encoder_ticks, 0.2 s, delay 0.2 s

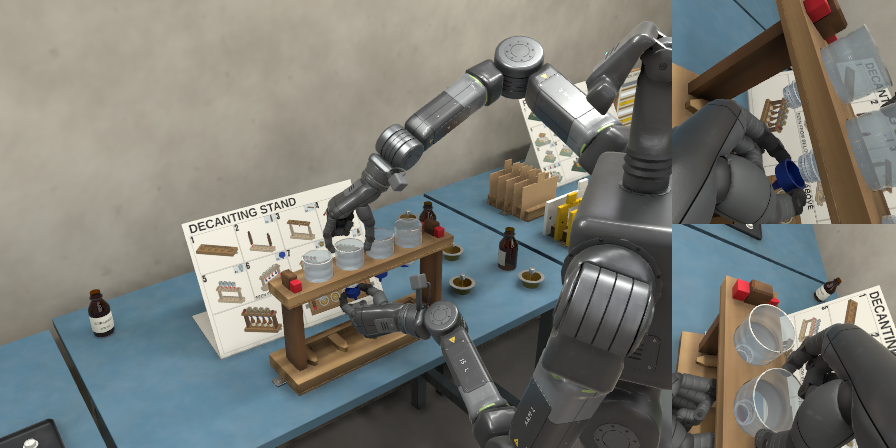R joints 122 31 -126 103 -95 38 -134, 511 -76 256, 0 0 -100, 86 52 0, 36, tips 15 11 124, 16 81 125, 6 44 75, -10 40 66, -21 39 59. L joints 12 -2 -47 97 -56 -49 163, 503 -74 148, 75 -66 0, -64 -72 27, 14, tips 15 -26 124, 15 -66 125, 7 -45 63, -10 -43 56, -22 -42 51. Torso joints 339. Base. Camera -20 986 910, 41 -79 -45, -89 -45 -4
3433,2396,619,3222,968,2477,528,36,15,11,124,16,81,125,6,44,75,-10,40,66,-21,39,59,2184,2031,1510,3149,1416,1486,3903,14,15,-26,124,15,-66,125,7,-45,63,-10,-43,56,-22,-42,51,339,0,0,2048

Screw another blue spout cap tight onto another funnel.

3433,2396,619,3223,968,2477,528,17,19,55,112,20,39,111,6,44,71,-10,40,63,-20,39,56,2184,2030,1510,3149,1416,1486,3903,0,17,-46,119,18,-47,118,7,-45,63,-10,-44,56,-22,-42,51,339,0,0,2048
